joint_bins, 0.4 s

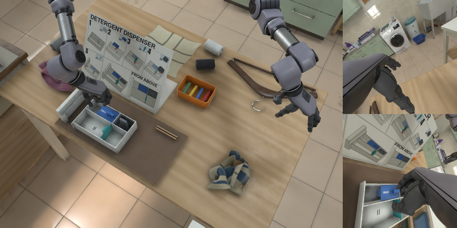R joints -23 54 92 88 -59 -115, 296 -486 137, 31 -11 -94, -7 99 -14, 37, tips 15 21 124, 23 73 125, 5 72 125, -11 40 66, -27 38 60. L joints 21 -6 83 147 79 -127, 590 189 224, 4 -4 -100, -62 -79 1, 96, tips 15 12 123, 26 -105 124, 5 -106 125, -16 -106 122, -40 -102 103. Torso joints 702. Base. Camera 1004 -354 1179, -49 12 -86, 23 97 0

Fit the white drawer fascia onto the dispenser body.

96 153 126 165 180 155 97 128 128 128 128 128 128 128 128 128 128 128 128 128 128 128 128 128 128 128 128 128 255 128 128 128 128 128 128 128 128 128 128 128 128 128 128 128 128 128 128 128
